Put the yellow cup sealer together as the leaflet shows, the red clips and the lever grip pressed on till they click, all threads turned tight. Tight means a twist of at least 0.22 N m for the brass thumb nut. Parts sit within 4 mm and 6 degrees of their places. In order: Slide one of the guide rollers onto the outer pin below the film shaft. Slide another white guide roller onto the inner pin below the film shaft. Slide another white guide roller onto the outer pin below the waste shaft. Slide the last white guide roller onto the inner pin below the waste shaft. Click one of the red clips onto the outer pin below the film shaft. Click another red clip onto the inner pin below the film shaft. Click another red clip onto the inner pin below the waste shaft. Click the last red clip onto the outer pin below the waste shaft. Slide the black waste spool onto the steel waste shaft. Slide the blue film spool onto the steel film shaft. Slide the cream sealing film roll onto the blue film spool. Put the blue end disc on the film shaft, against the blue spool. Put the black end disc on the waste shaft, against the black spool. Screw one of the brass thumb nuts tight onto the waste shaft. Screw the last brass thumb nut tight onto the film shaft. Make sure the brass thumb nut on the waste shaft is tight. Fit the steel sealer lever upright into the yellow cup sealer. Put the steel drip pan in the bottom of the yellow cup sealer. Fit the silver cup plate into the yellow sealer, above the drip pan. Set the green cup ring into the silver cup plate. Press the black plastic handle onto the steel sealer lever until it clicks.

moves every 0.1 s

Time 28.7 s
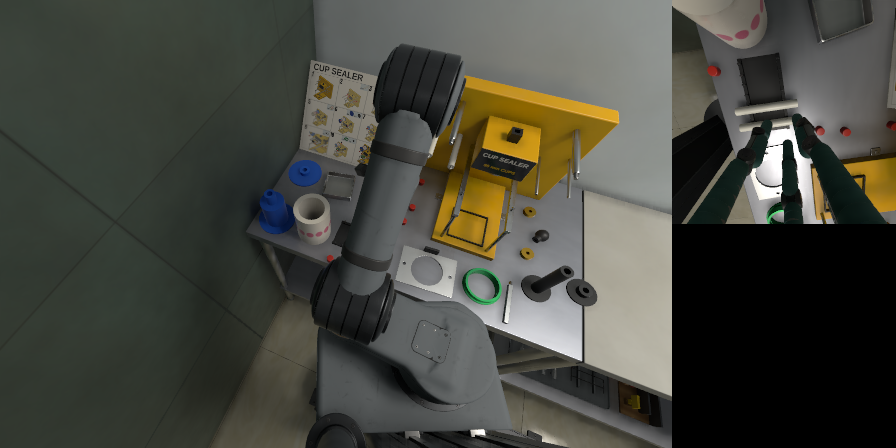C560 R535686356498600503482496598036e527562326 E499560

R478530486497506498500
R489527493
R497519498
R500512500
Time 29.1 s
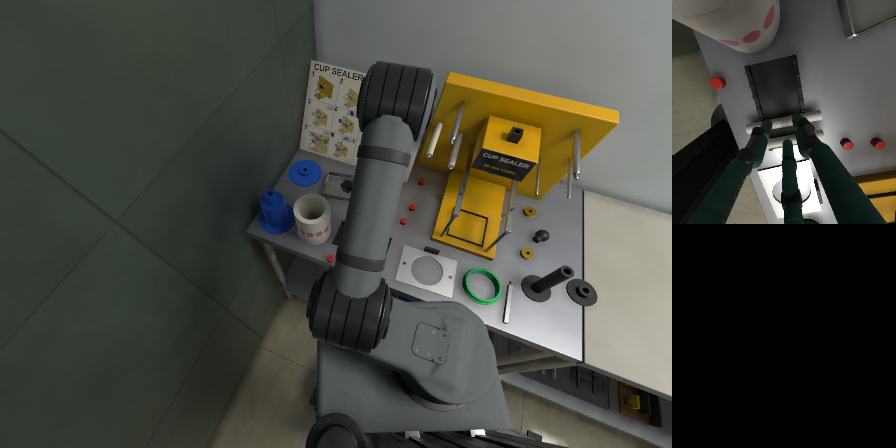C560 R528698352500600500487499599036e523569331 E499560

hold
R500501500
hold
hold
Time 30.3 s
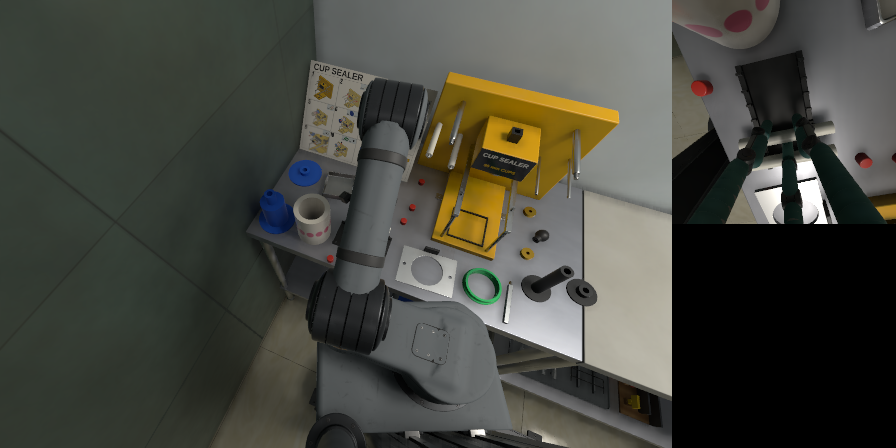C560 R527708352500600501488499599036e524578336 E499560

hold
R500500500500500500464
hold
hold
hold
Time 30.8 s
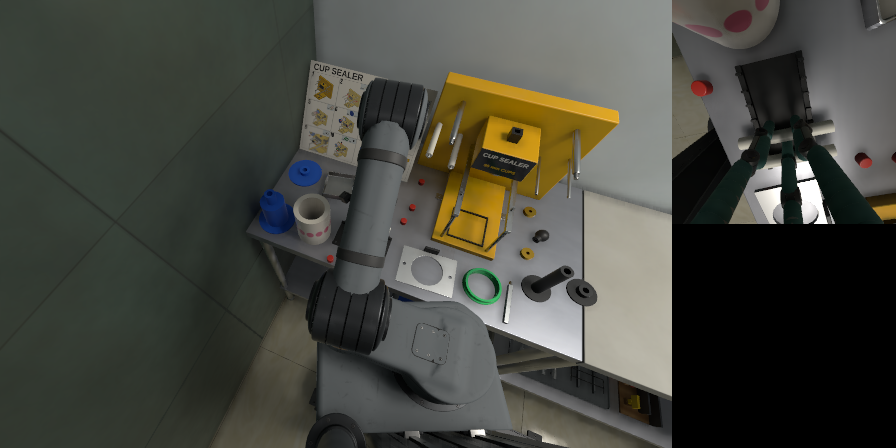C560 R527708352500600501488499599029e524578336 E499560

hold
hold
hold
hold
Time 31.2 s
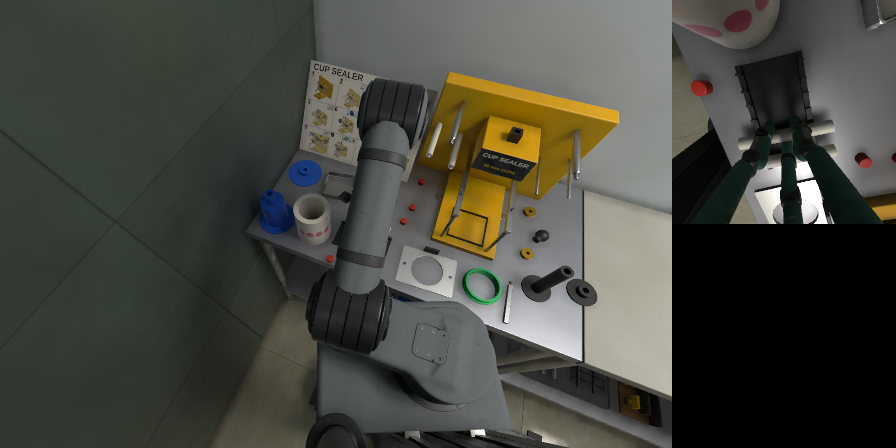C560 R527708352500600501488499599027e524578336 E499560

R500485500
R502469500
R511458498
R521455496
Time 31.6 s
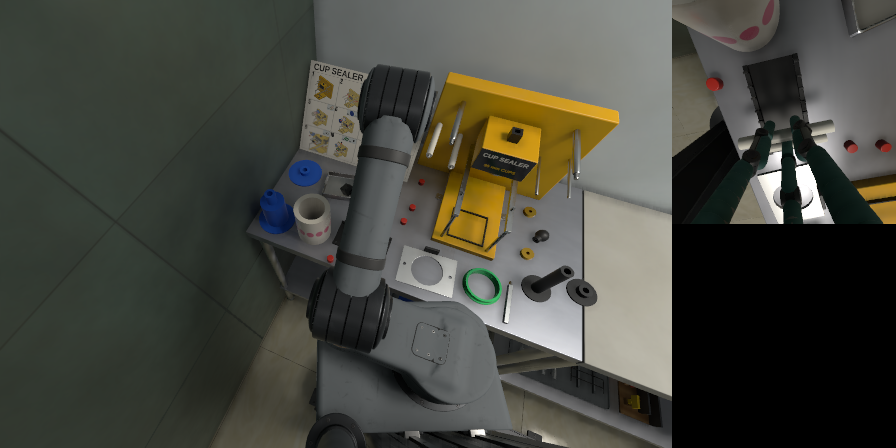C560 R529697352500600502487498599027e524569331 E499560

R532458495499500501500e516471476
R540463494499500502500e522476477
R544466493e521481480
R546469493500500501500e520483484
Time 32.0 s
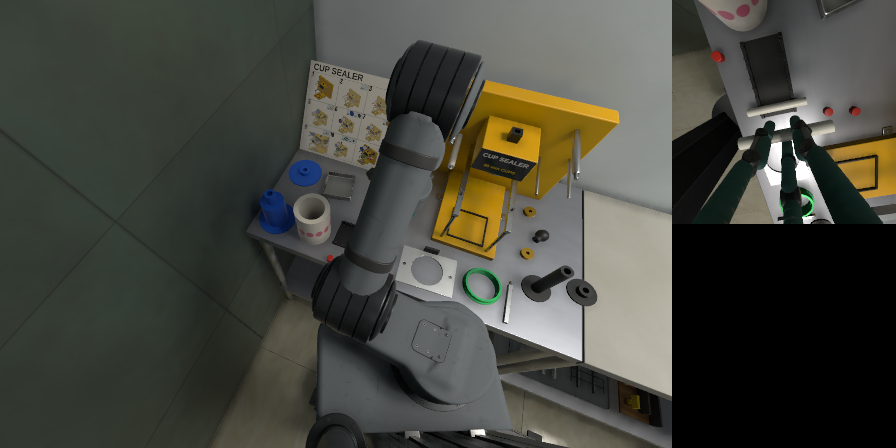C560 R545680349498600501487498599027e532557320 E499560

R547471493500500501500
R548473493500501501500
R549475493500501501500
R550477492500500502500
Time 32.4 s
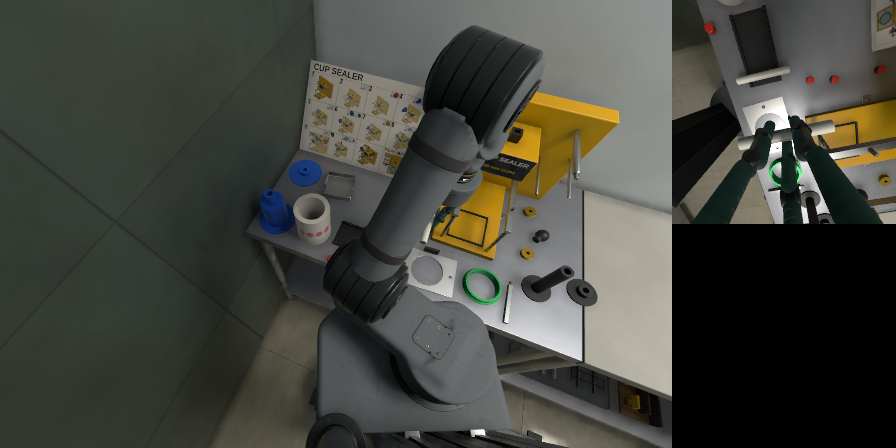C560 R565668346496600502488497599027e541552315 E499560

R551479492
R552482493500500501500
R552485493500500501500
R553488492501500501500
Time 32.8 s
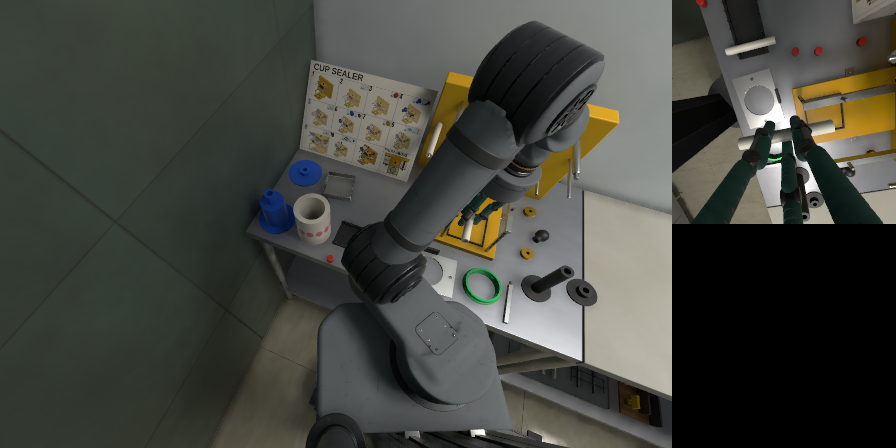C560 R588660343493600503488497599027e554551315 E499560

R554491492501500501500
R554494492501500501500
R554498492501500501500
R554502492501501501500
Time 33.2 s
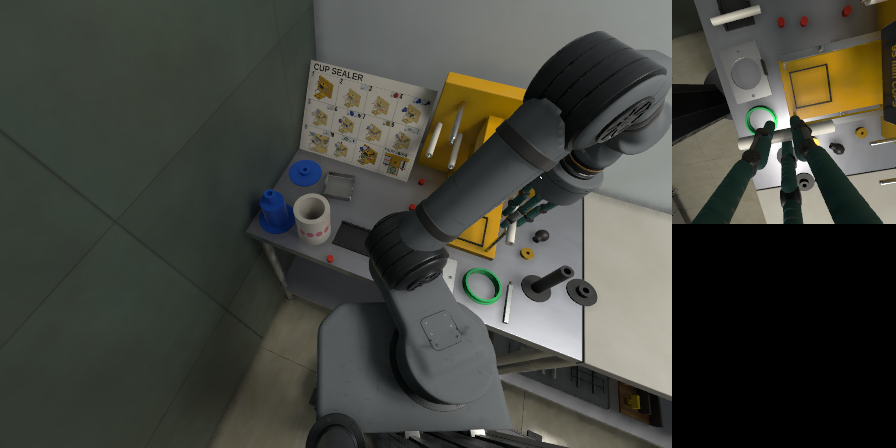C560 R611657339491600504488495599027e572555316 E499560

R554505492501501501500e544519501
R553508493501500501500
R551513493
R548516495501500500500
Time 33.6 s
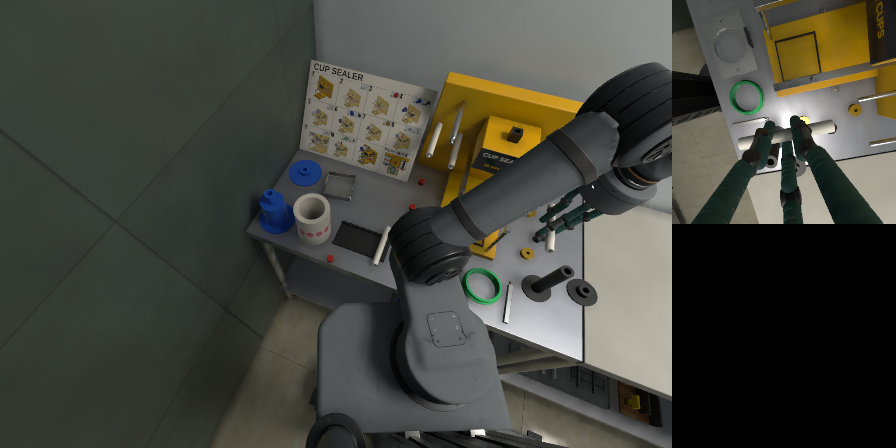C560 R635660336488599504488495599027e592564316 E499560

R538514505
R525508516
R513503518
R505501513
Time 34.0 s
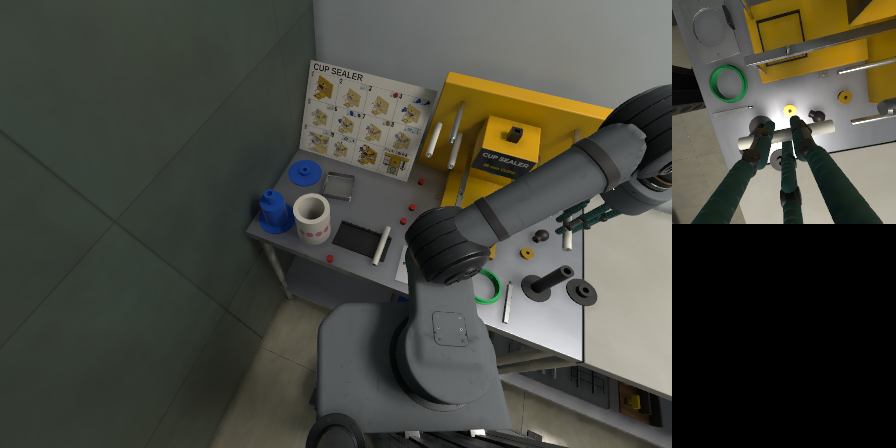C560 R647664340488599504488494599027e604571319 E499560

R501500506
hold
hold
R502498506
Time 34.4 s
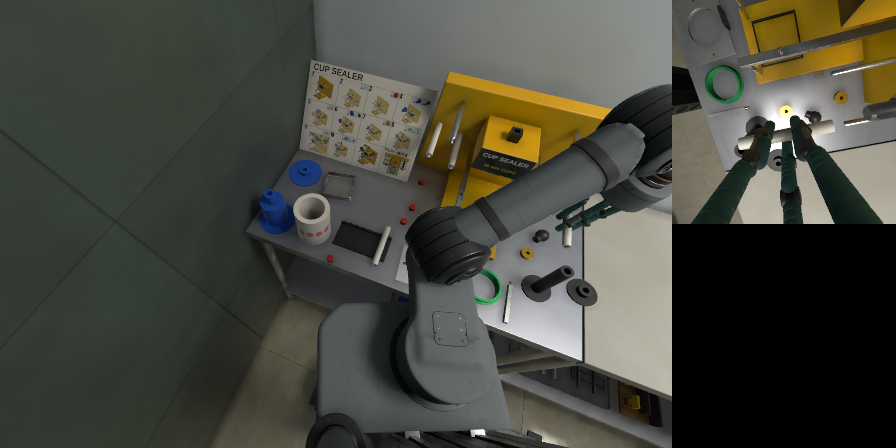C560 R647664342489599505488494599027e604571320 E499560

R505496511
R506498512
R504500510501500500500
R502500505
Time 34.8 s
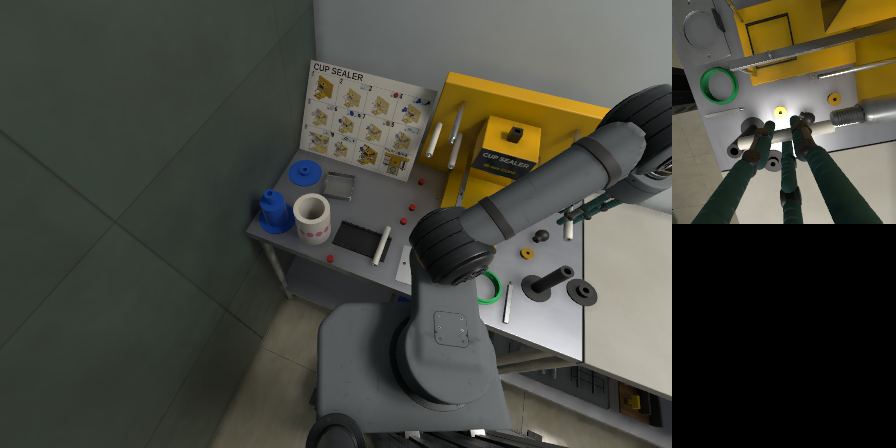C560 R649664346488599505488494599027e606573322 E499560

hold
hold
hold
R503500509
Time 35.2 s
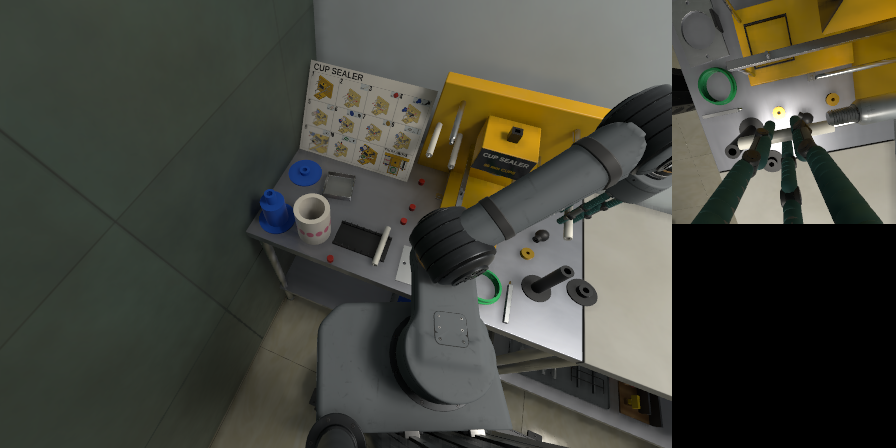C560 R650664347489599506488493599027e606573322 E499560

R507500517
R509500520
R508500518
R506500514
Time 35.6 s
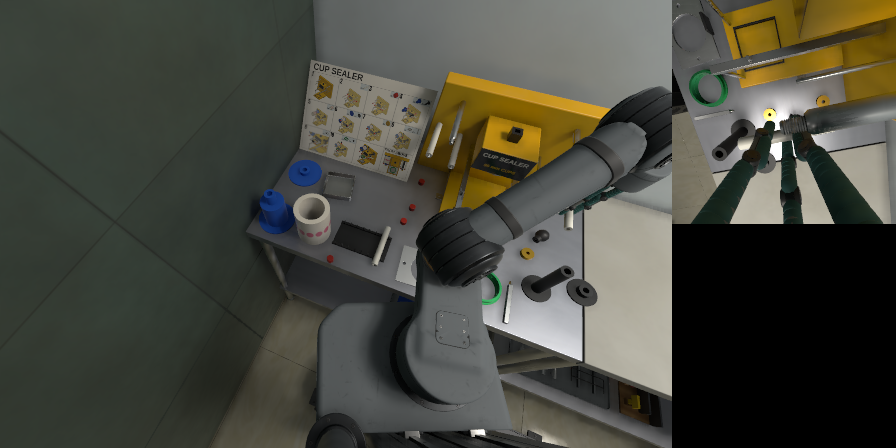C560 R653664354488599505488494599027e610577326 E499560

R504499511501500500511
hold
R501500502500500500500
hold
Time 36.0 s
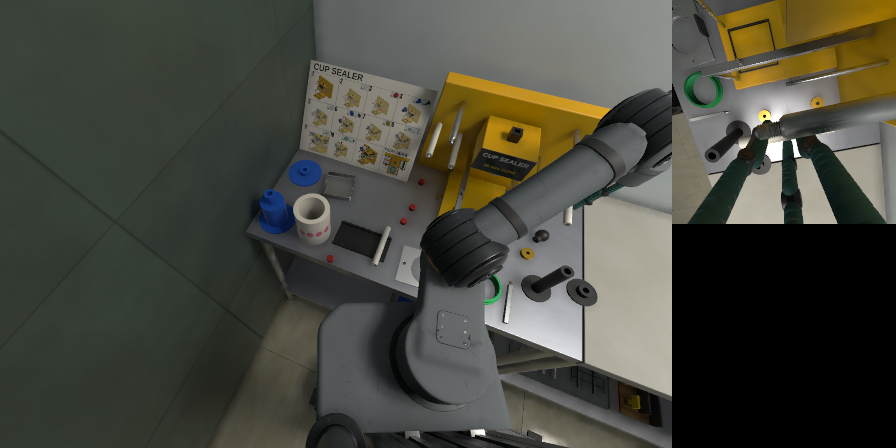C560 R654663357488599505488493599038e612578327 E499560

R500498499500500500476
R499488493501499499500
R498479486502498498500
R495484482505494497500
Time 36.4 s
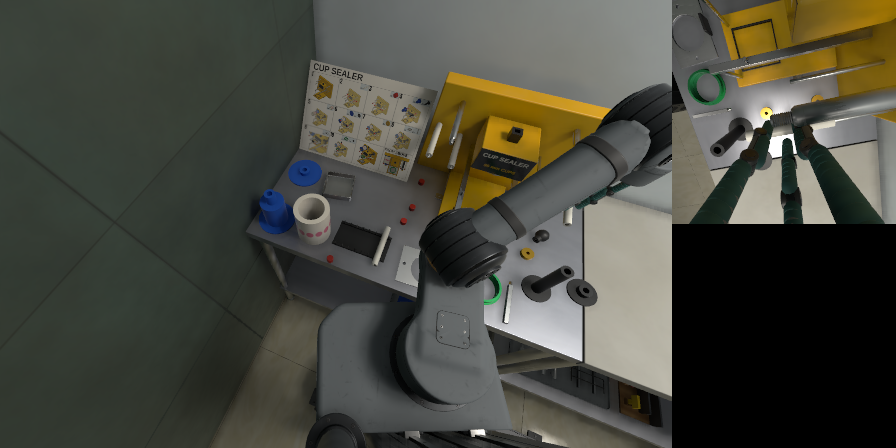C560 R653659354490599507486492599027e609574324 E499560

R492495481508490495500
R492501480509487493500
R492501480510487493500
R492501480510487493500
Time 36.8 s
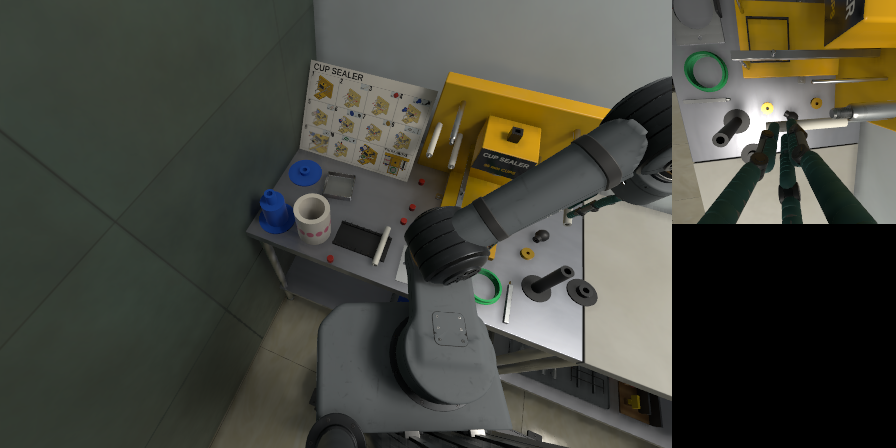C560 R650658346497598519468481593014e600566316 E499560

R492501480509487493500e481491479
R492501480509487493500e484495479
R492502481509488493500
R494508483508489494500
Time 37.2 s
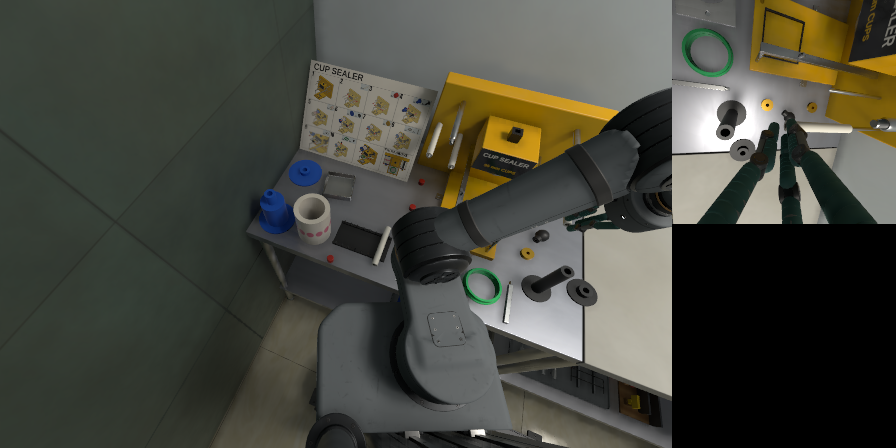C560 R647658337503594533449473582014e593563306 E499560

R495515487506491495500
R499516497504495498500
R502513507501498500500
R506508514
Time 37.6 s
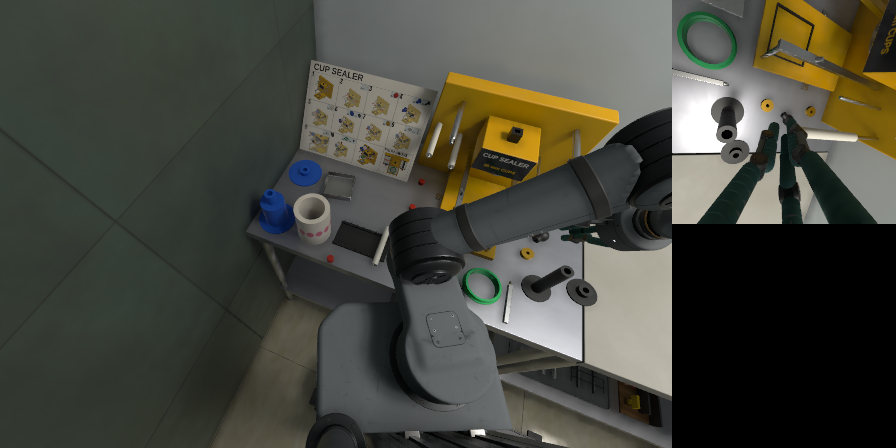C560 R646664335504592540441470575014e594566303 E499560

R508502520
R510500524
R512499528
R513499529
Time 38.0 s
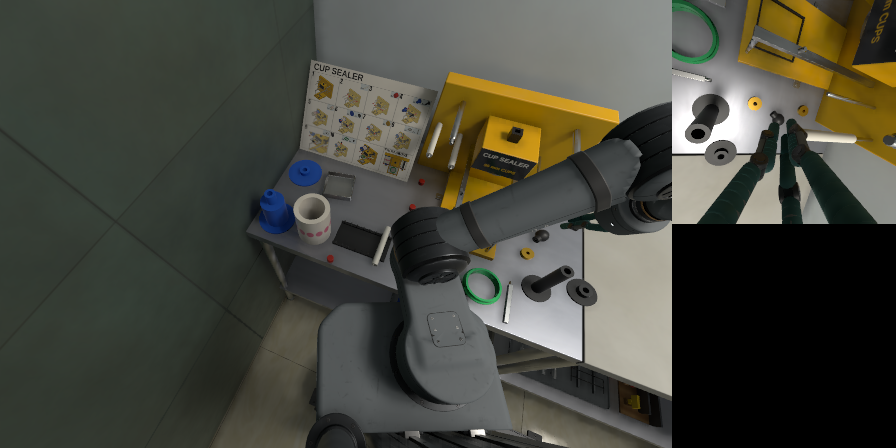C560 R650665345503592539441470575014e598569309 E499560

R512499529
R510499524
R508499519
R506499514
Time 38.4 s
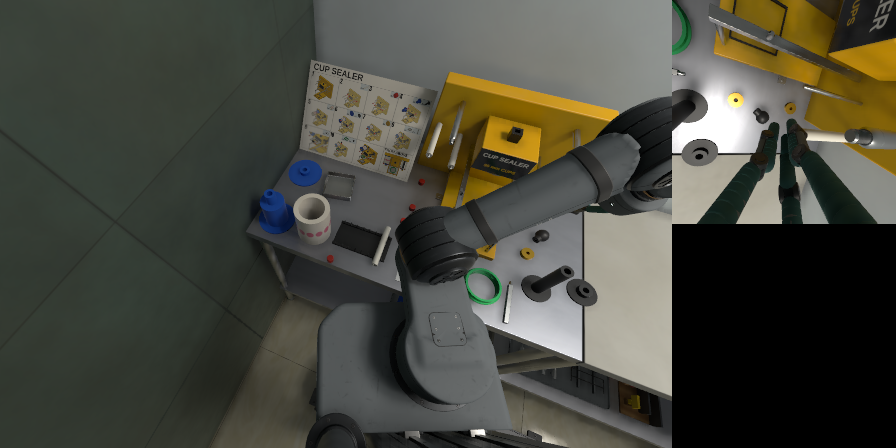C560 R655665356503592539441470575014e601572314 E499560

R504500511
R503500506
hold
hold
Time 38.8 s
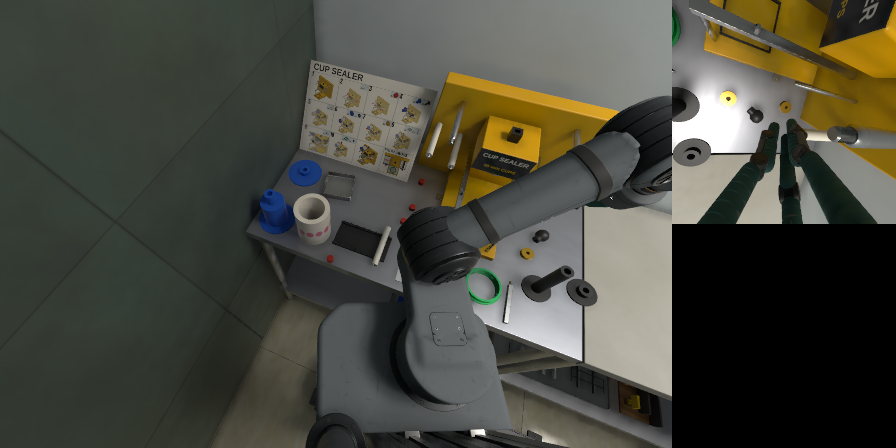C560 R656665359504592539441470575014e602573316 E499560

hold
hold
hold
R499500497500500499510
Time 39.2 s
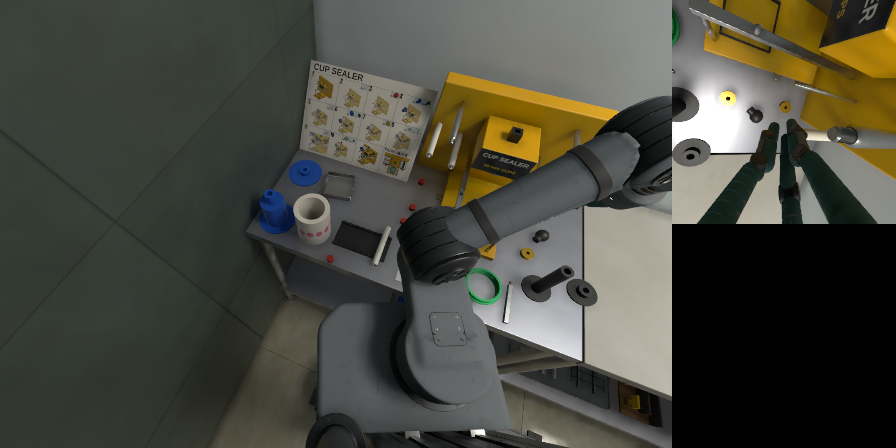C560 R656665359504592539441470575014e602573316 E499560

R497499494
R494496488500500500500
R489492482500500501517
R477489478498502504500
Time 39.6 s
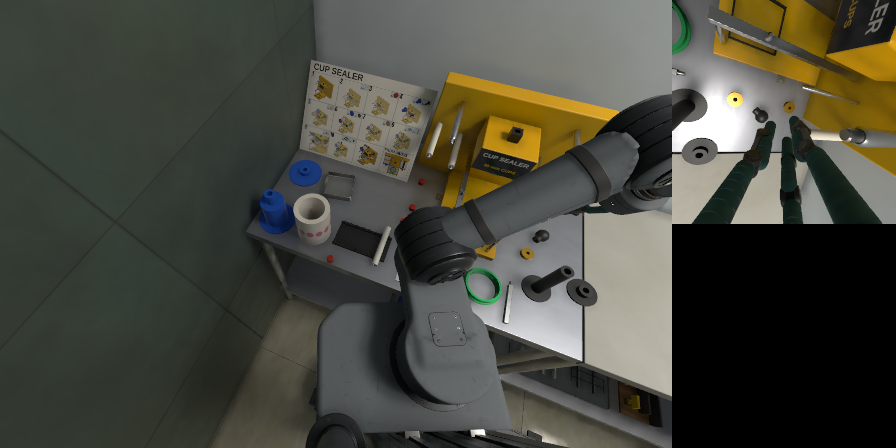C560 R653663354504592539441470575028e599570313 E499560

R463488477496503507500
R453491482495504509500
R449495488493505510500
R447498492492505509500
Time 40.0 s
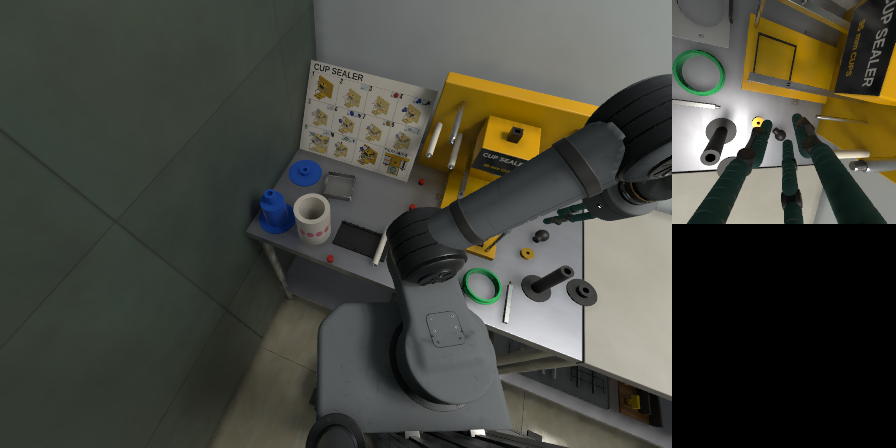C560 R635659346496594533449469581036e588561311 E499560

R446500493491505508500
R446502494491505508500
R446504495491505506500
R447506495491505505500
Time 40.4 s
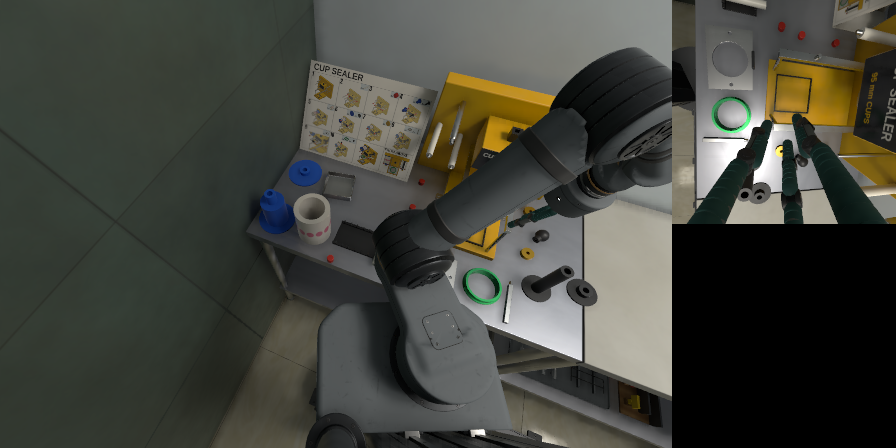C560 R612660343489597523459475588036e574555312 E499560

R447508496491505504500
R448509497492505502500
R448511497492505501500
R449513498492506500500
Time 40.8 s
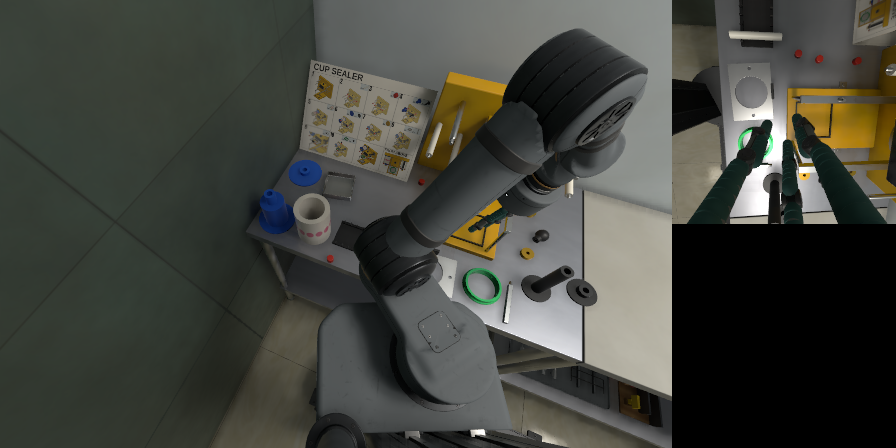C560 R589664342488599512467485593036e560552313 E499560

R450515499493506499500
R451517500494505498500
R452519501495505498500
R452521502496505497500
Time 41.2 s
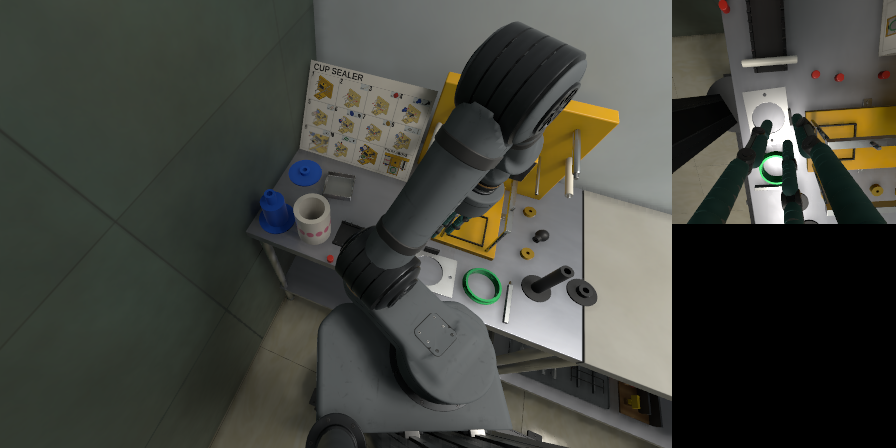C560 R568671342491600504475494597036e547552315 E499560

R453523503497505497500
R455525505498506497500e474512511
R457527508498506497500e474517515
R462530512499505496500
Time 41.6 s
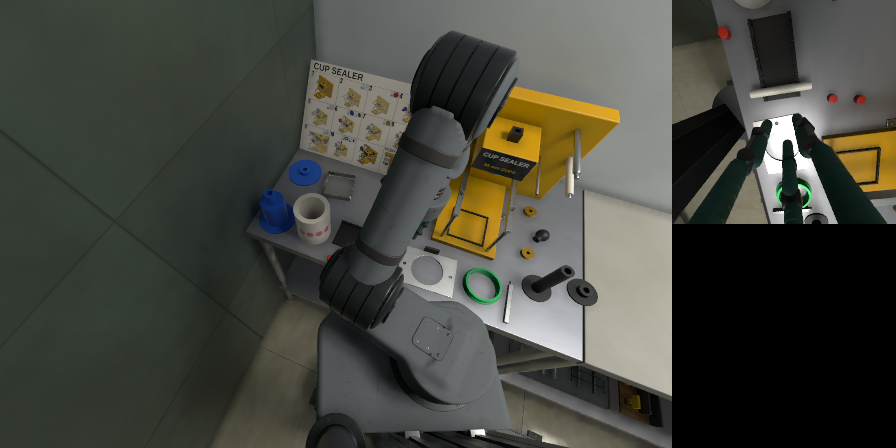C560 R548682344497600500482499598036e536557321 E499560

R467532515500505497500
R479530513501504498500
R490526508
R497519503
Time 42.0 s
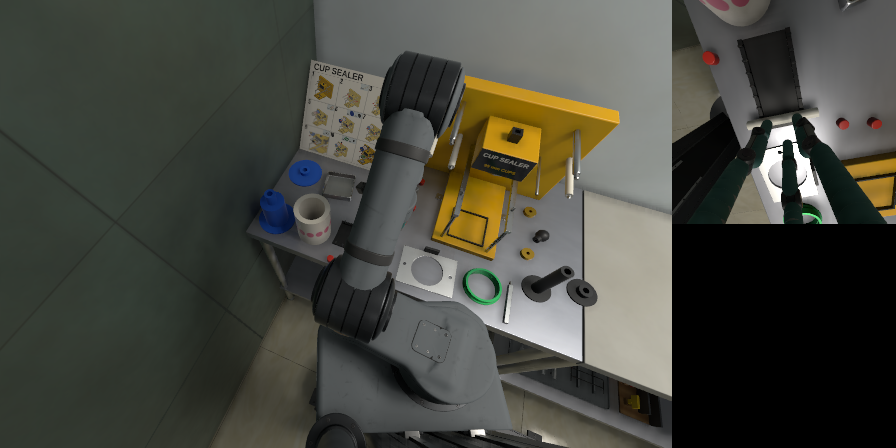C560 R538695349500600500487500599036e531567330 E499560

R500512501
hold
hold
hold
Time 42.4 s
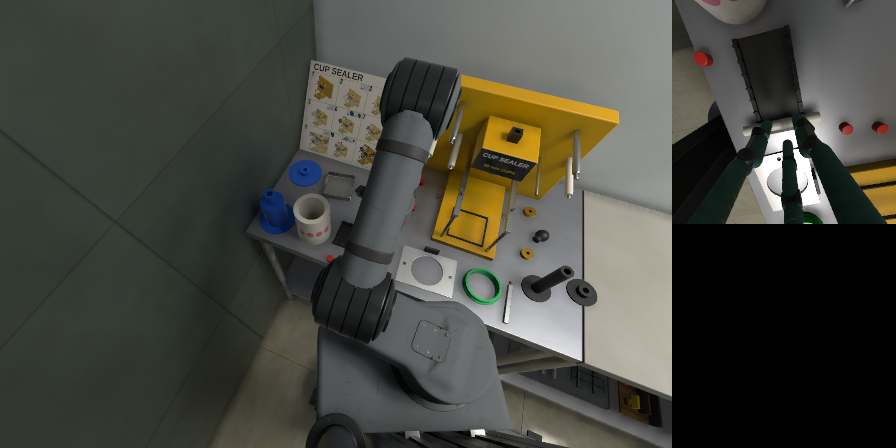C560 R538699349500600500487500599036e531569332 E499560

hold
R498508498
R496516495
R497519496
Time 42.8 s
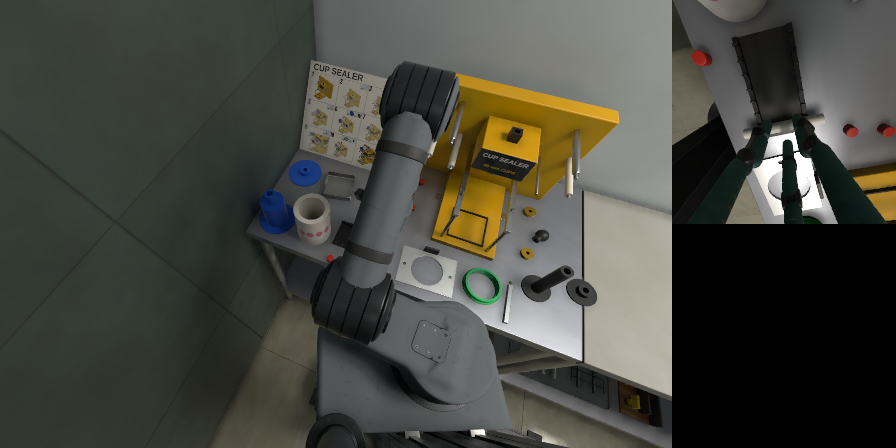C560 R537702348500600500487500599036e532572333 E499560

R499518499
R500514500
R500510500
R500505500
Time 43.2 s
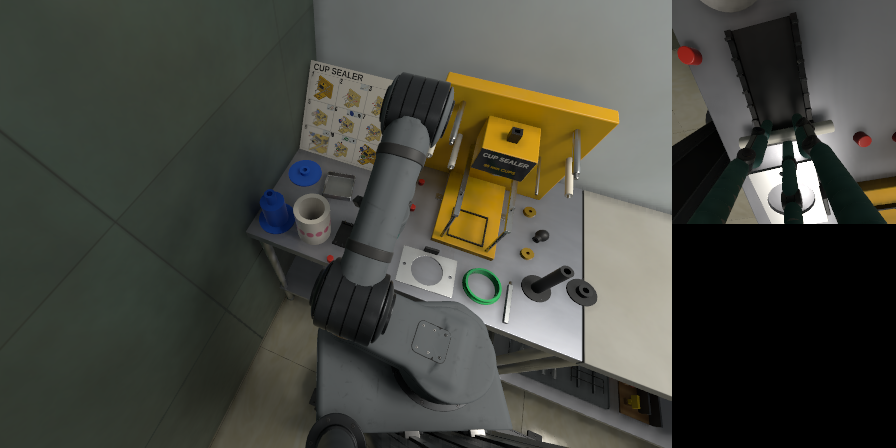C560 R537708348500600500487500599036e533577336 E499560

hold
hold
R500500500501500500464
hold
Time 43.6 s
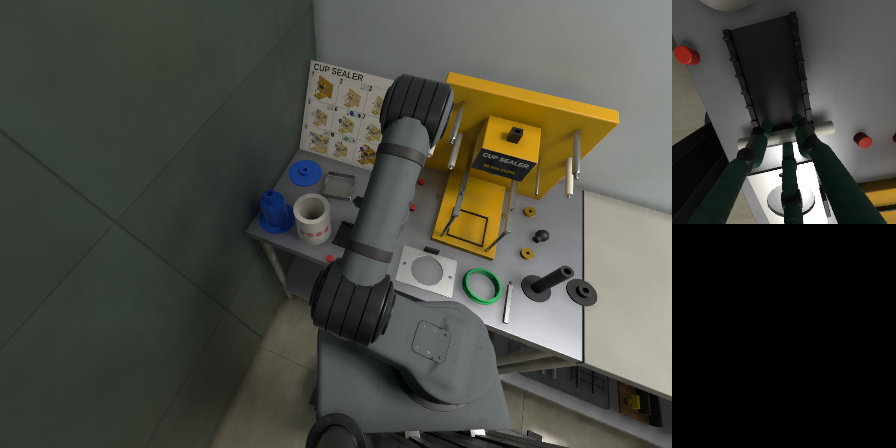C560 R537709348500600501487499599036e533578336 E499560

hold
hold
hold
hold
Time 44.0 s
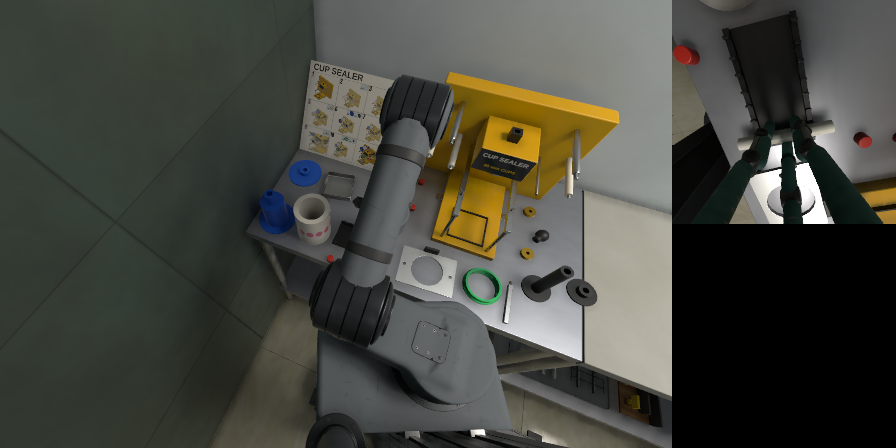C560 R537709348500600501487499599027e533578336 E499560

hold
hold
R500485500
R501470500
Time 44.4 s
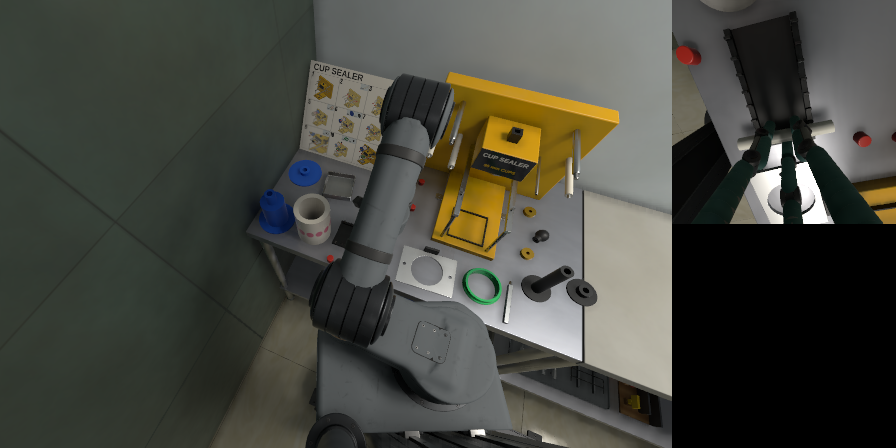C560 R537706348500600501487499599027e532575335 E499560

R506458500499500501500
R512453501
R519452503498501501500
R525455504498501501500
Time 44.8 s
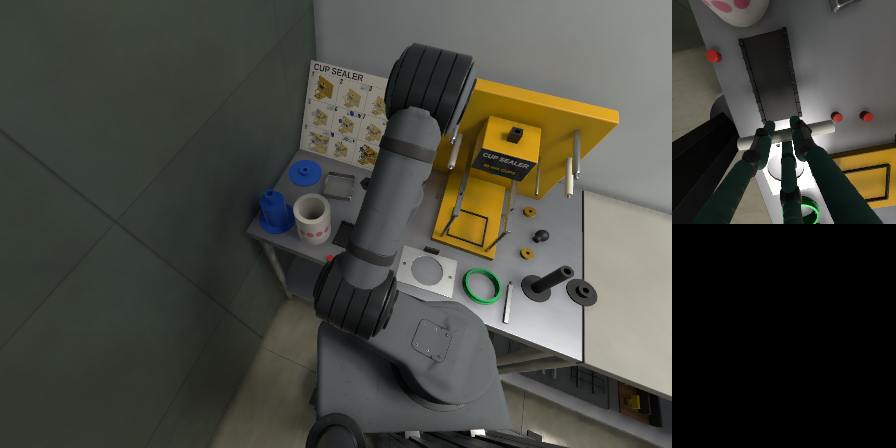C560 R541687349499600501488499599027e532560326 E499560

R529457504498500502500
R532458503498500502500
R535460503498500502500
R538462503498500503500
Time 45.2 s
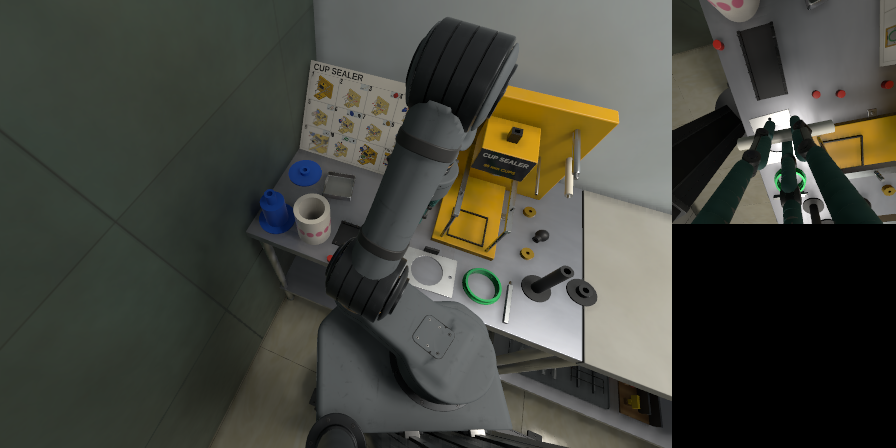C560 R555669350497600499488501599027e536551318 E499560

R540465502499500503500
R542468501499500503500
R544472500499500503500
R547475499500500504500
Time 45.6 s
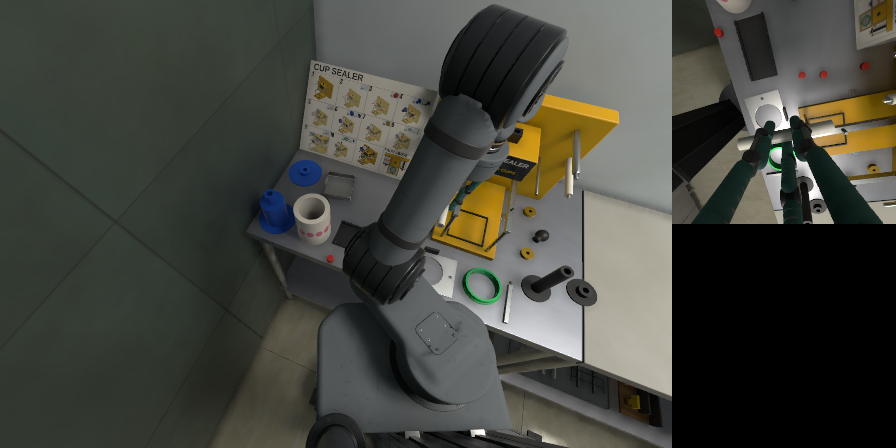C560 R572654351492600497488502599027e545548317 E499560

R550481498501500504500
R552487496501500504500
R552495494502500504500
R552502494503500504500
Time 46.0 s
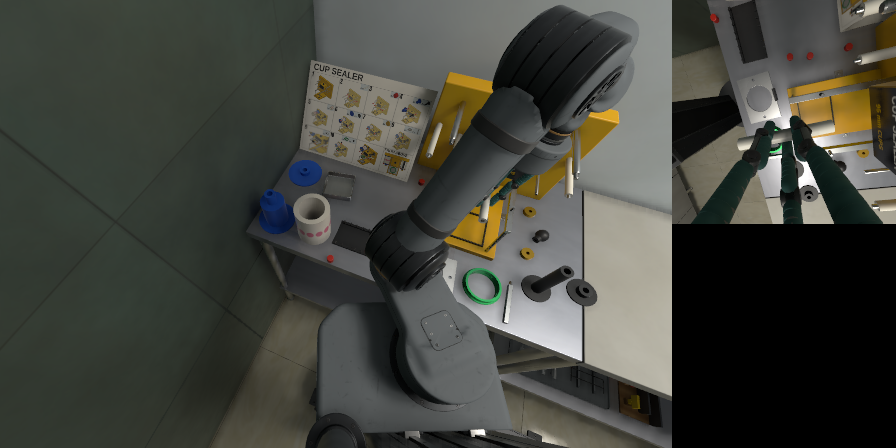C560 R594648349486599499488499599027e562550319 E499560

R550510492504501504500
R548516491504501503500e545518501
R545523490504500502500
R542528490505500502500
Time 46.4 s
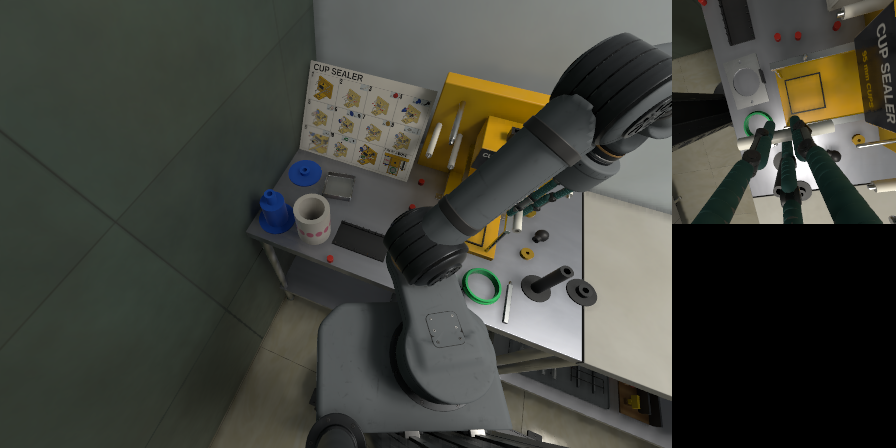C560 R615655345479598504488494599027e582558320 E499560

R537533491505501501500
R533535493504501501500
R524525505503500500500
R516513516
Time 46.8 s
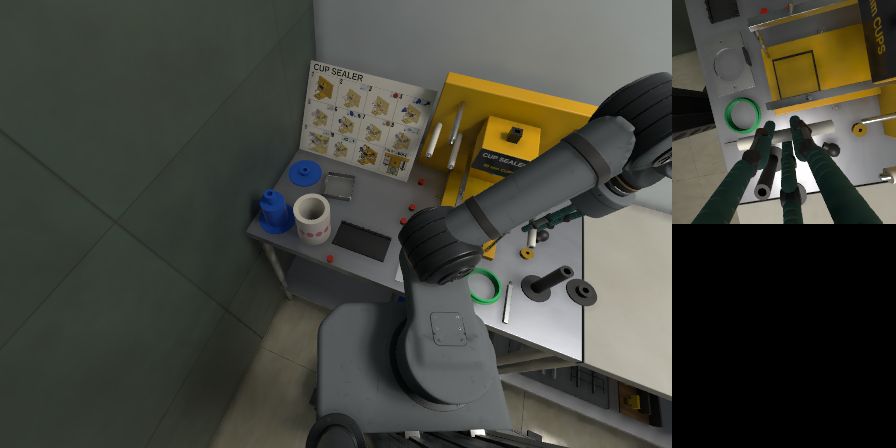C560 R629668344476597510489487599027e599568319 E499560

R509505517
R505501512
hold
hold
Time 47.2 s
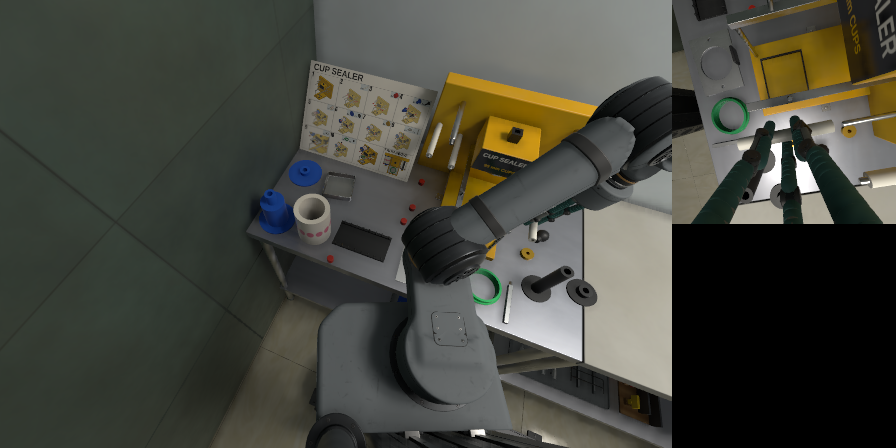C560 R632669349477597510489487599027e601570322 E499560

hold
hold
R501499506
R503498511
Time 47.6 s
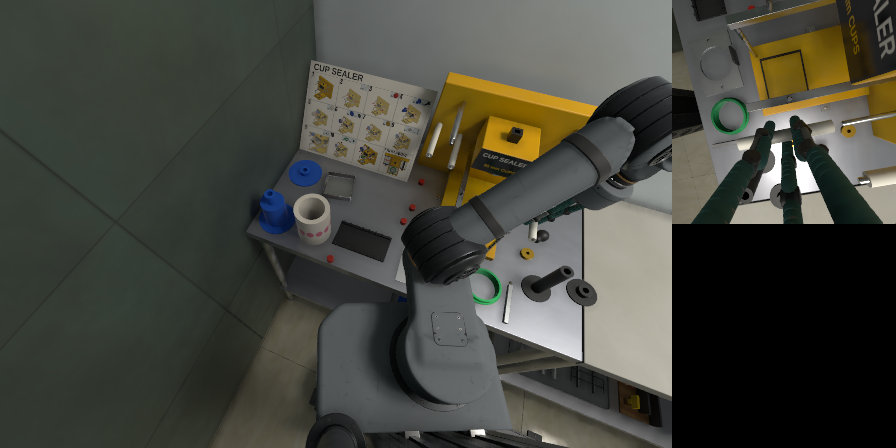C560 R632669350477597510489487599027e601570322 E499560

R504499511
R504500509
R503500505
hold
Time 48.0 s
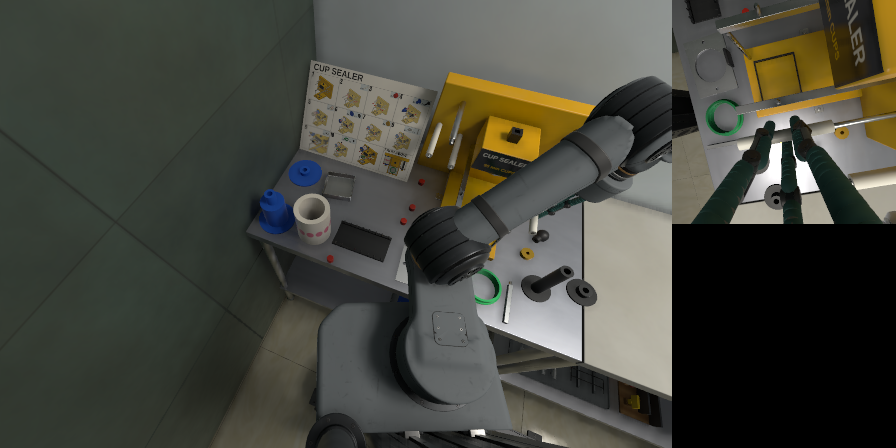C560 R633669353477597510489487599027e602572324 E499560

hold
hold
R503500508
R507500517
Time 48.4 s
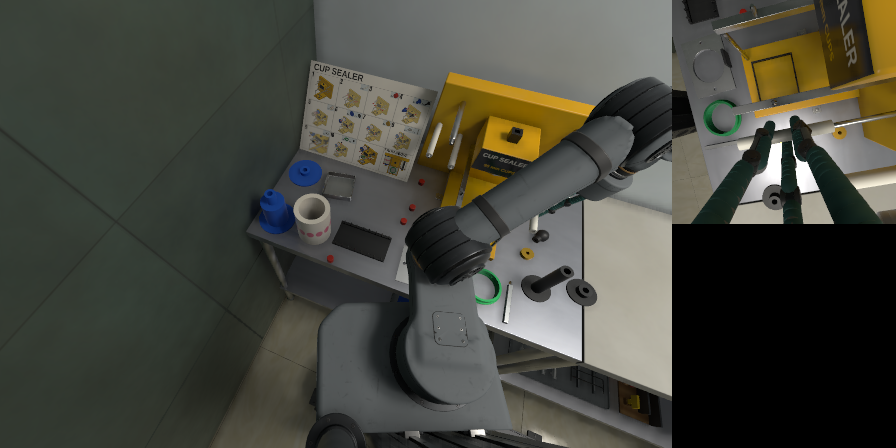C560 R634669356477597510489487599027e603572325 E499560

R508500520
R508500519
R506499514
R504500510501500499511
